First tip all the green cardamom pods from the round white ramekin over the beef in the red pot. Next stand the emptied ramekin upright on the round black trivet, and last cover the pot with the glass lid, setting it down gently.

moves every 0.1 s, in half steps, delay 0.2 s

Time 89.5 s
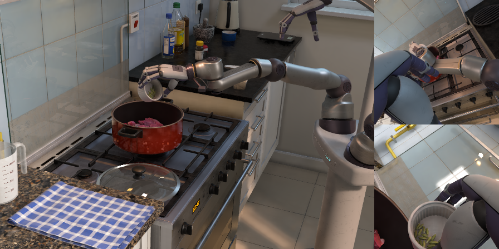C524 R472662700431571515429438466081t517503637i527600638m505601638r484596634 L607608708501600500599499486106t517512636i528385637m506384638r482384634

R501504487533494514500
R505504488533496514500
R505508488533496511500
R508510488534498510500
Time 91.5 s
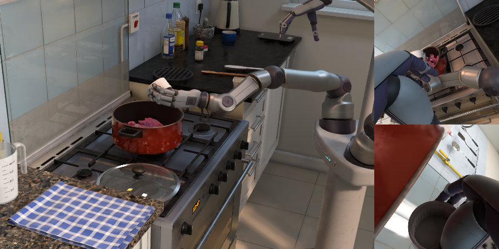C524 R481660692418482554448486416081t517503637i527600638m506601638r484596634 L607608708501600500599499486106t517512636i528385637m506384638r482384634

hold
Rt499528499i500486501
hold
Lm500510501r500503501
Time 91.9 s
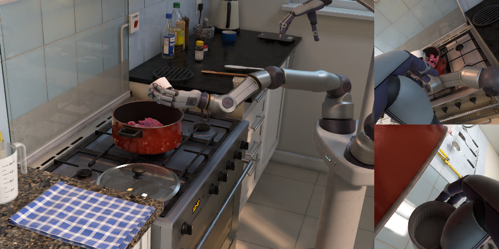C524 R481660693418480554448487416081t517503637i527600638m505601638r484596634 L607608708501600500599499486106t517512636i528385637m505384638r482384634

Lm500532498r502521501
Lm500559483r505561488
Li500501500m500562468r506571470
Lm500545464r504556458
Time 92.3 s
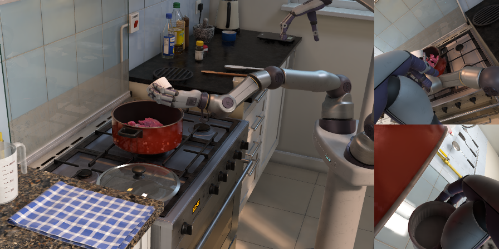C524 R481660693418480554448487416081t516503637i527600638m506601638r484596634 L607608708501600500599499486100t517512636i528385637m505406638r484398635

Lr502528466
hold
Lm500502496r500504492
R500496508497502500500 L496502499t500497501i499507501
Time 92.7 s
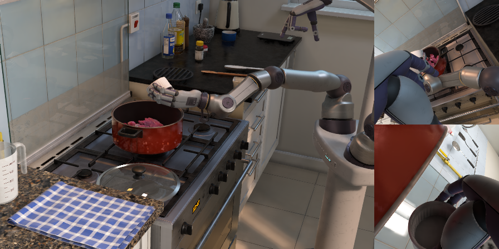C524 R481660693418480554448487416081t516503637i527600638m506601638r484596634 L607608708501600500599499486072t517512636i528386637m506462601r489467594

R499490534490510502500 L480504492500502500500t500491501i499513501
R497482560480518504500 L463508485499504501500t500489501i499514501r500500499
R494484568473520500500 L445512477499508501500t500488500i499512500
R494484568469520498500 L435516470497510503500t500489500i499511500
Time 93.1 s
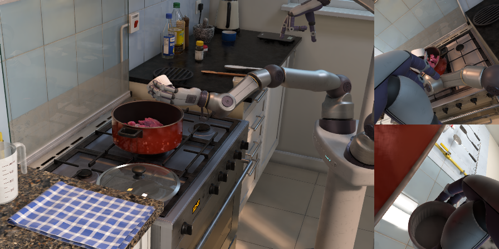C524 R481659698421482559444482419081t516503637i527600638m506601638r484596634 L604609707501600500599499485060t517506637i527396638m505463598r489469589

R493486567466518496500 L426520465497508506500t500489500i499509500
R493490564466516493500 L422522464497508506500t500495500i500504500
R493490564466516493500 L421524462497510506500t500496500i500502500
R493494561466514493500 L422524461496510507500t500497500
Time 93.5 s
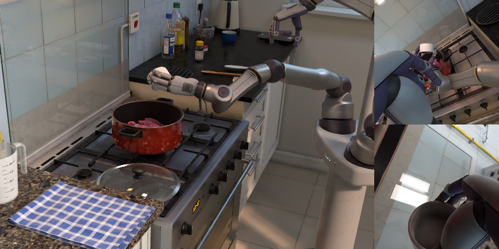C524 R480656713430500572433465434081t516503637i527600638m505601638r484596634 L589613700499600499598501479040t517492637i526409639m506463598r489469588

R494490563464514494500 L422526461496508507500t500496500
R494490565466516496500 L422528461496508510500i500504500r500500499
R494490565467516494500 L425528458496508510500t500501500i500501500r500501500
R496492567464514494500 L425528458495508509500t500498500i500503500r500501500
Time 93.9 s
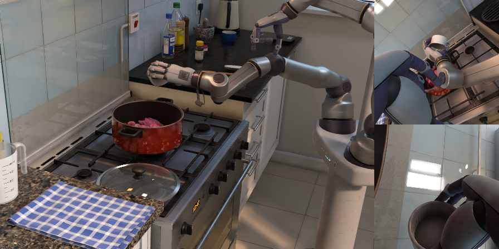C524 R478656728439523575425454453081t516503637i527600638m506601638r484596634 L571619691494600497596504472036t517489637i526410639m506463598r489469588

R497492565464514494500 L427530458493508510500t500499500i500499500r500500501
R497494565466514496500 L429532456493506513500
R497496565466514496500 L430532455493506513500r500499500
R499494569464514494500 L429534456492506512500
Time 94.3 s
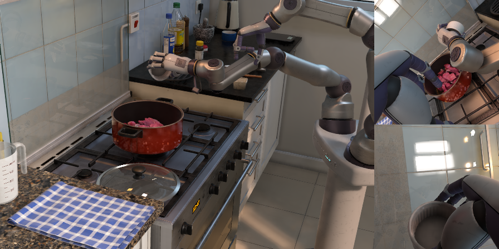C524 R478655742448546572419447475081t516503637i527600638m506601638r484596634 L554626681487599494593510465033t517487637i526412639m505463598r489470588

R500494568464512494500t501528498i500486500r499498500 L430534455492506512500
R502496569466512496500i500486500r499498500 L433536455491506513500
R502498569466512496500 L433538452491506513500
R503498571464512497500 L434538450491506513500
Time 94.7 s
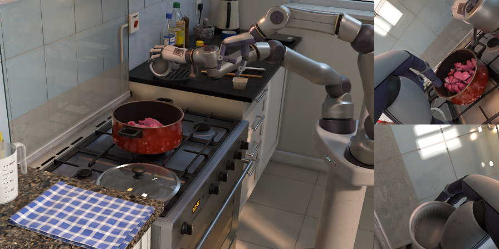C524 R478656757457566561415447497081t516503637i527600638m505601638r484596634 L538633671478597489590516460034t517487637i526411639m505463598r489469588

R504498572463514496500 L434540450489506515500
R506500568466512496500 L438540452488506513500
R507500569464512497500 L438542449486506515500
R507502572463512499500 L438544449486506515500
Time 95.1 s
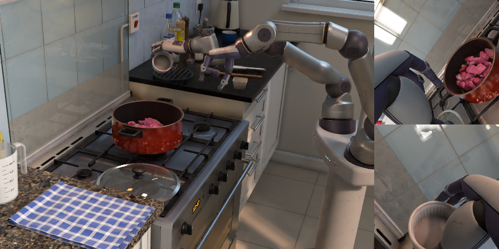C524 R479656772464582545415452520081t516503637i527600638m505601638r484596634 L524642660468593483586521454034t517487637i526411639m506463598r489469588

R509502570463512499500 L441548449486504515500
R510506572466512499500 L443548450484504515500
R513504572465512500500 L444550449482504516500
R513508572465512500500 L447552448482504516500
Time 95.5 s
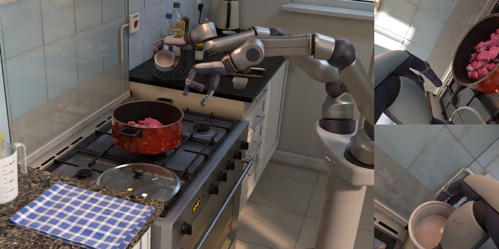C524 R481658786468592523417461539081t516503637i527600638m506601638r484596634 L510652649458587475582525449034t517487637i526411639m506463598r489469588

R514508570465514500500 L448554447481504518500
R516510569465514500500 L448554447478504518500
R517512567465512503500 L453556448478502518500
R517514567465512503500t502528499i500486501r499498500 L453558448478502518500
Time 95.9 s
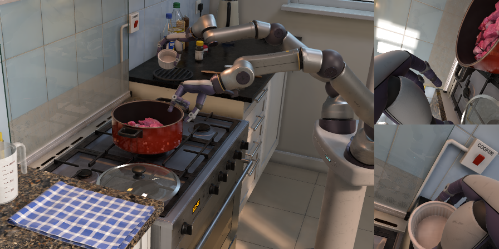C524 R483660801469595500421474556081t516503637i527600638m506601638r484596634 L498663637446577465577527442034t517487637i526411639m505463598r489469588

R518518566465512503500i500486501r499498500 L454560447475502518500
R520520564465512503500i500486501r499498500 L457562447474500517500
R523526564465512503500i500485500r499498500 L463560452475498518500
R518534554472508504500 L468554457477496517500
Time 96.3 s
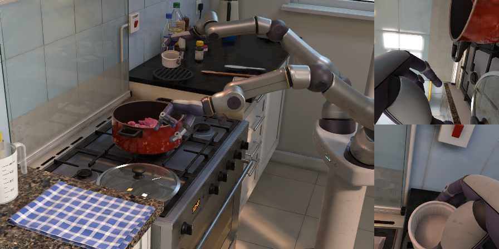C524 R487664814466591477427489568081t516503637i527600638m505601638r484596634 L487676625437562454572526436034t517487637i526411639m505463598r489469588

R510548534485502502500i500485500r499498500 L476546464479496514500
R503554511496496499500t502528498i500486500r499498500 L480536474484496512500
R501542501501494499500i500486501r499498500 L488522484488498508500
R501530501500496500500i500486501m500491500r499498500 L494514489493498505500
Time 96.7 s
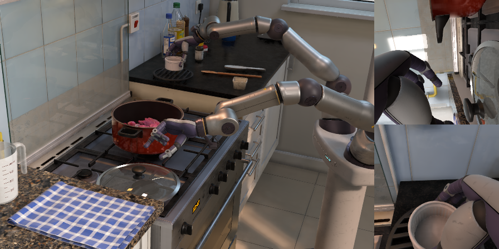C524 R490672823463585463430500571081t516503637i527600638m505601638r484596634 L481686616432546443571524434034t517487637i526411639m505463598r489469588

R500514500i500486501r499498500 L498504496
Ri500485500r499498500
Ri500484500r499498500
Ri500485500r499498500 L500500500
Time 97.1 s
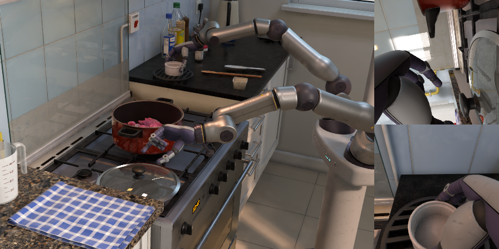C524 R490678824464585462428500569081t517504637i527601638m506601638r484596634 L479688614431542440571523434034t517487637i526411639m506463598r489469588

Rt501518500i500490501m500494500r499499500 L497506500i500501500
Rt500504500i500498500m500499500 L489524498499502499500t500495499i500505499m500501499r500501499
Rt500499500i500501500m500501500r500501500 L481542494499504499500t499500500i500501500m500501500r500501500
Rt500499500i500501500m500502500r500502500 L474550490500504500500t500499500m500500501
R500502500t500499500i500502500m500502500r500503500 L470546489501504501500t500501500m500499501r500500501
